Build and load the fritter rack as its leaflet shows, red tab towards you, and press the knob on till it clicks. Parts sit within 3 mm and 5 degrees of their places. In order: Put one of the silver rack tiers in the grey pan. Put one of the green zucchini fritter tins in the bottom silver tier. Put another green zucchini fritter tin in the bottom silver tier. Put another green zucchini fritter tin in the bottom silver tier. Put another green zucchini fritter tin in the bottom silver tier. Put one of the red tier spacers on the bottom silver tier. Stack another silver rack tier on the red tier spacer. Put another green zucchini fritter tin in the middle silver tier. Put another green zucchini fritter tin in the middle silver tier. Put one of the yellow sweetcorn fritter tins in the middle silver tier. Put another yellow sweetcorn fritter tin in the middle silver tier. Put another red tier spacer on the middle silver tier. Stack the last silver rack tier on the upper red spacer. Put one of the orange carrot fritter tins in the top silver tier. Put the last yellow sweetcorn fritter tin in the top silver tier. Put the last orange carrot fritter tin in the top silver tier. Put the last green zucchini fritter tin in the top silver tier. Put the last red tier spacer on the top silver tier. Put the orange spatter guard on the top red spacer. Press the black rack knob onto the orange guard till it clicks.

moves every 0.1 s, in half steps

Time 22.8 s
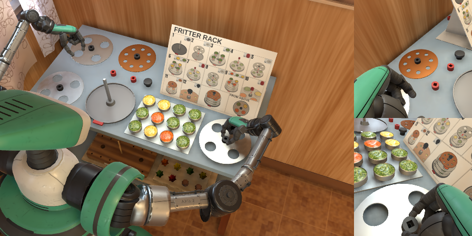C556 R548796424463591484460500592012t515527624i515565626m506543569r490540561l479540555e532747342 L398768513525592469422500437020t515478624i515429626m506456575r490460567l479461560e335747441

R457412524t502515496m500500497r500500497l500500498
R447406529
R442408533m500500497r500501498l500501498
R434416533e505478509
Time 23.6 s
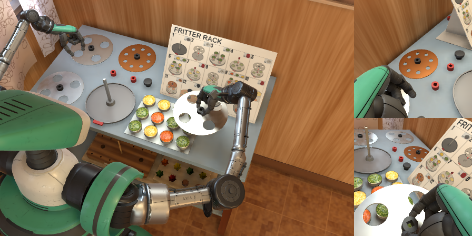C556 R521766438463591484460500592012t515528624i515565626m506544563r490541557l478542551e534741345 L398767513525592469422500437020t515478624i515429626m506456575r490460567l479461560e335747441

R402474543r500501499
R400482542
R399482541e488500539
R399480541e486496545
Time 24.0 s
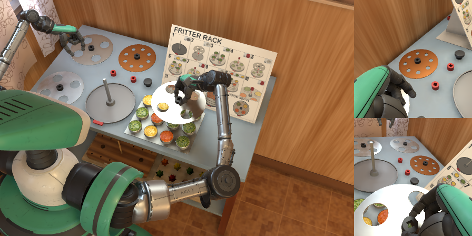C556 R501762447463591483460500591012t515528624i515565626m506545563r490542556l478542551e531741354 L398768513525592469422500437020t515478624i515429626m506456575r490460567l479461560e335747441

R399482541e482498550
R399482544e475500555
R399482544e471498557
R399484541e468494557
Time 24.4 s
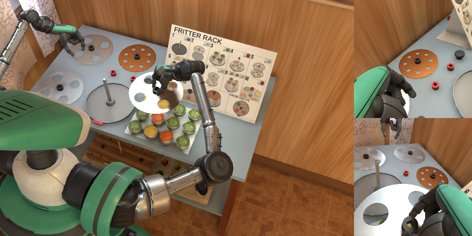C556 R480759456463591483459500591012t515528624i515565626m506545563r490542556l478542551e526741365 L398767513525592469422500437020t515478624i515429626m506456575r490460567l479461560e335748441

R398486538
R397490537
R395490536
R394492534501500498500
